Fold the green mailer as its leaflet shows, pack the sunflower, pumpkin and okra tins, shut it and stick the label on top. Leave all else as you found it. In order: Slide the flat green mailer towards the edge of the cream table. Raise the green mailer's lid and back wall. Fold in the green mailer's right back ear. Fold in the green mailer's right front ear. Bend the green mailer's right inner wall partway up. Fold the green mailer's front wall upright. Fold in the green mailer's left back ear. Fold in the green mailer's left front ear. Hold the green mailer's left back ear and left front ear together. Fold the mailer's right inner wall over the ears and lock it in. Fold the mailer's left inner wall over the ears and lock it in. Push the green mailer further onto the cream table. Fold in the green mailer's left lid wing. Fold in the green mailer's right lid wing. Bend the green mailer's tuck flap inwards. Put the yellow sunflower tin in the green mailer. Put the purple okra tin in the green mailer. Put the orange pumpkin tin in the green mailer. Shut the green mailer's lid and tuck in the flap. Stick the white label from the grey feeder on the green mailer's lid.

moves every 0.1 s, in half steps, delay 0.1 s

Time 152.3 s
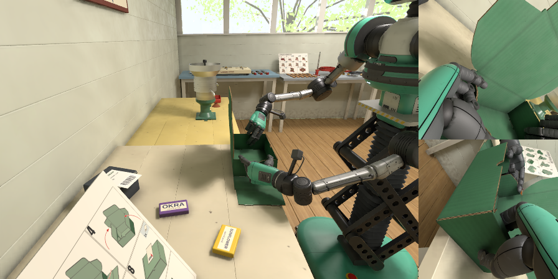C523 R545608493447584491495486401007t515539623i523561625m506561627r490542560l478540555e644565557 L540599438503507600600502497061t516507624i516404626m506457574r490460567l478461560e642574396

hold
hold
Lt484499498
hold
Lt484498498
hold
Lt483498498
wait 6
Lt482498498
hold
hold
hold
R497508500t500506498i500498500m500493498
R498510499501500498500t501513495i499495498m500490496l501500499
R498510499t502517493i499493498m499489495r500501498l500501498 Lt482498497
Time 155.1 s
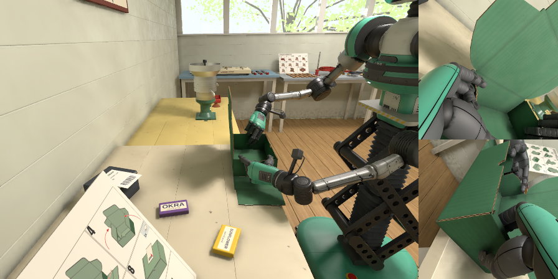C523 R545608493449586494494490401004t514539623i524558624m507558626r490543556l478542551e642564556 L541599438503507600600502497061t514505624i515402626m506457574r490460567l478461560e642574396

R498540499507498490500 Lt486500498
R498540499 Lt487500498
hold
Lt487501498i498499499
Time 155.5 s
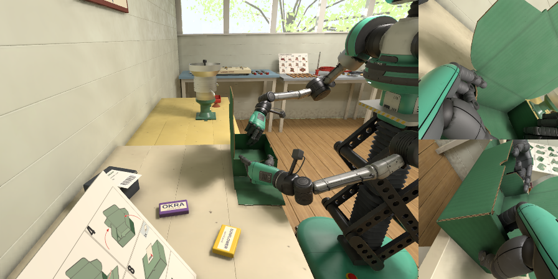C523 R545608492450587496495492400004t514539623i523558624m506558626r490543555l478542551e640564556 L541599438503507600600502497060t516505624i515403626m506457574r490460567l478461560e642574396

hold
hold
Li499498499
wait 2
Li499499500
hold
Lt487501498i499500500
hold
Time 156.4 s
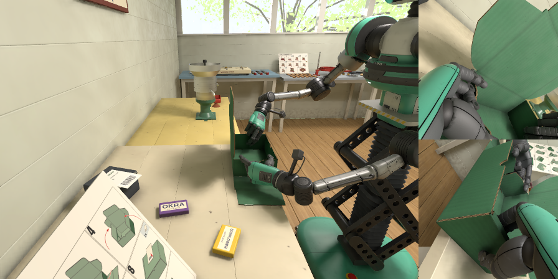C523 R545608492450587496495492400004t514539623i523557624m506558626r490543555l478542551e640564556 L541599438503507600600502497059t517504624i516404626m506457574r490460567l478461560e642574396

hold
Li498500500
hold
hold
Lt487502498
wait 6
Li498499499
L497518500
R498534499 L497512500
R498526499 L497504500e505498489
R498520499 L497498500i498499500e507498483
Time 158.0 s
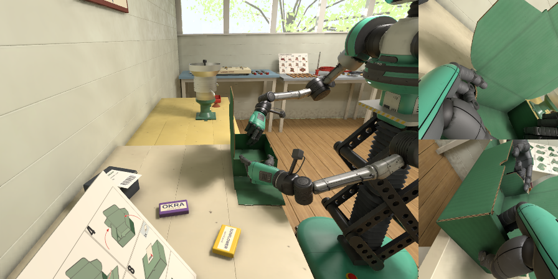C523 R545608492451587496495492400004t514539623i523558624m506558626r490543555l478542551e640564556 L541599438503507600600502497058t515504624i515404626m506457574r490460567l478461560e642574396

R498514499 L497496500t490502498i499500500e508498486
L503498500t494502499i501494499
R498514499501498496500 L504502501499498502500i501492498
R500514500500496497500 L507504500500496500500t499502500i502492499
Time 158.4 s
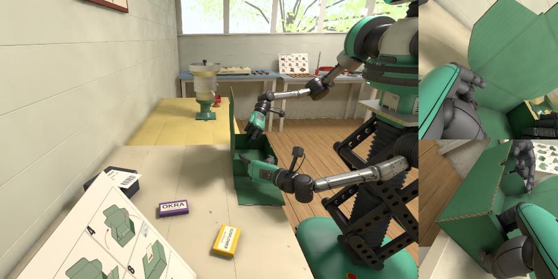C523 R545608492452588496495493400004t514539623i523558624m506558626r490543556l478542551e640564556 L541598438503507600600501497061t509505623i514400625m506457574r490460567l478461560e644574393

R500514500501496498500 L507504500500496500500t500502499i501496499
R500514500501496498500 L507504500502496501500t501502500
L507504500t502502500
L504504501500498500500t502502500
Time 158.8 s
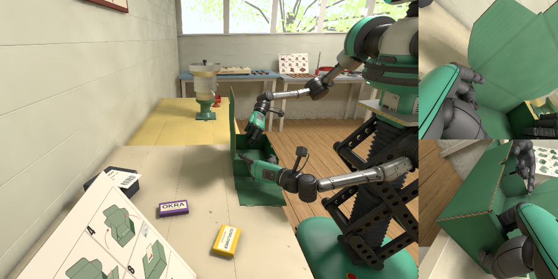C523 R545608492452588495498493400004t514539623i523558625m506558626r490543556l478542551e639563556 L543598438500507600600502500065t511506623i515395624m506457574r490460567l478461560e647575393

Lt502501499
Lt502501499
Lt502501500
hold
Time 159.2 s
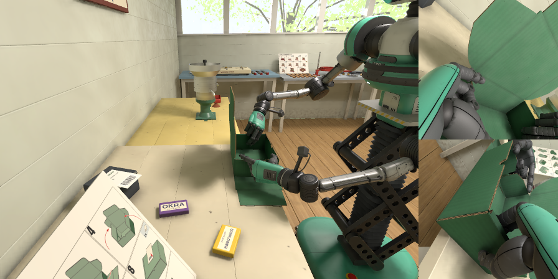C523 R545608492452588495498493400004t514539623i523558625m506558626r490543556l478542551e639563556 L543598438500507600600502500066t514507623i515394624m506457574r490460567l478461560e648575393

Lt501503500
L500500500t500504500
Lt500503500
Lt500502500
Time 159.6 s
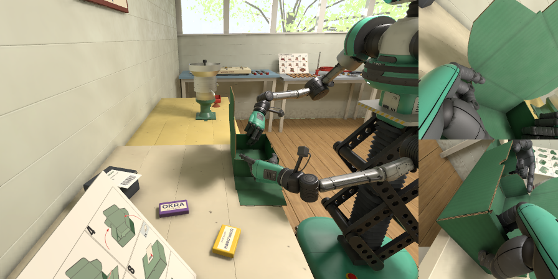C523 R545608492452588495498493400004t514539623i523558625m506558626r490543556l478542551e639563556 L543598438500507600600502500070t515511623i515394624m506457574r490460567l478461560e648575393

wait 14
L500500500
hold
hold
hold
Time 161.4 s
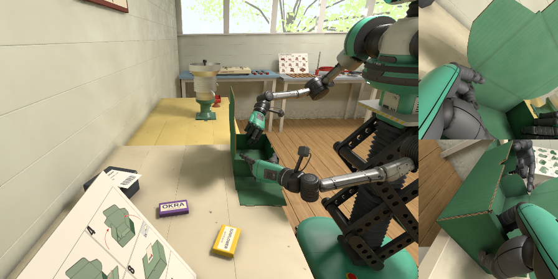C523 R545608492452588495498493400005t514538623i523558625m507558626r490543556l478542551e639563556 L544598438500507600600502500071t515512623i515394624m506457574r490460567l478461560e649575393

hold
R501512498t501508498i500497499m500494498
Rt500499500i500499500m500499500
R501510498i500501500m500501500
R501508498501502498500t500499500i500502500m500502500
R501506498t500499500i500503500m500503500
R500506497501502498500t500498500i500503500m500503500
R501504496t501490500i500509500m500510499r500500503l501498502
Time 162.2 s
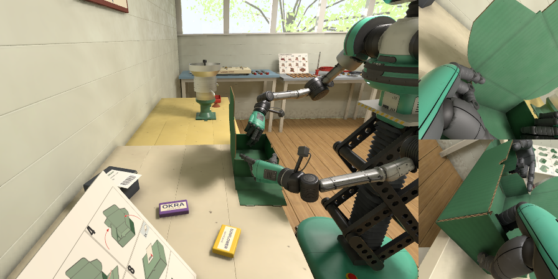C523 R545608492452588496497493400010t514535623i523560625m507561626r490543556l478542551e639563556 L543598438500507600600502500071t515512623i515394624m506457574r490460567l478461560e649575393

R500498497501502496500t501484500i500512500m500512499r500498505l500499503
R501472498501504486500i500509501r500498509l501498505
R500444500502506477500t500493501l500499504
R498430499503508472500t500499500r499500504
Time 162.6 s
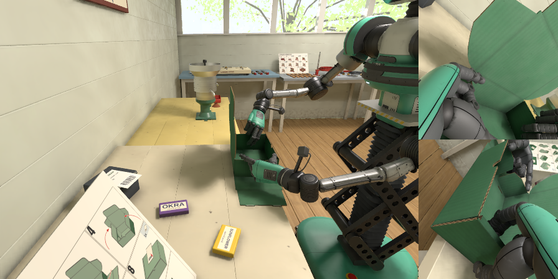C523 R545605491459591497494494400037t515520624i523572625m507572625r490541563l478540555e638563555 L543598438499507600600501500071t515512623i515394624m506457574r490460567l478461560e649575393

R498434496503512472500t500501501r500500502l500500502
R498454486502518474500
R496476475501526478500i500501500l500500502
R495490466501532481500
